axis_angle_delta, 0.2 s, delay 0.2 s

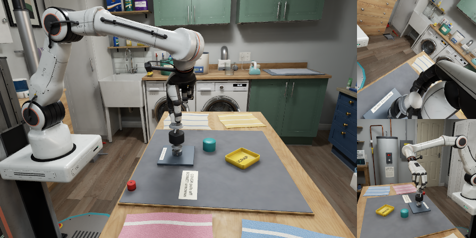R 584 35 1052, 1 1 -100, -28 96 1, 34, tips 20 37 176, 34 93 179, 9 92 178, -14 61 80, -31 60 72. Camera 698 -741 1331, -12 93 -35, 99 12 -3

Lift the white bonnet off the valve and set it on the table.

position: 0.0 0.0 2.3; rotation: -0.08 1.00 0.00 0.6; gripper: 1.9; thumb: 0.2 2.2 -0.6; index: -0.2 -1.3 -0.4; middle: 0.0 -1.1 -0.4; ring: -0.1 0.0 -0.1; little: 0.1 0.0 0.0
